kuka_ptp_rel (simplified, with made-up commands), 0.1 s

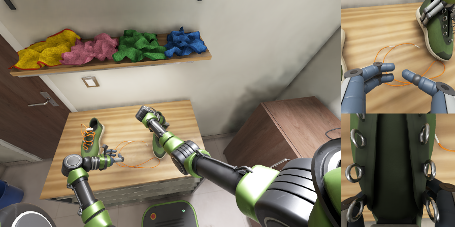R joints -30 34 50 -38 -98 -58, 614 -7 940, 14 0 -99, 0 100 0, 67, tips 0 -45 145, 12 39 143, -12 40 141. L joints 30 -10 107 58 -111 34, 451 242 994, 57 -34 -75, -45 -89 6, 13, tips 0 16 130, 12 -14 131, -12 -15 131. Torso joints 788. Base. Camera 107 -9 1785, 59 -9 -80, -15 -99 0

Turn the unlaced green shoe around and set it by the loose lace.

R: PTP_REL {A1 0.09, A2 -0.13, A3 0.26, A4 -0.03, A5 -0.04, A6 -0.14}
R: GRIP(52.8)
R: SET_index({index_x 0.0, index_y 0.9, index_z 1.5})
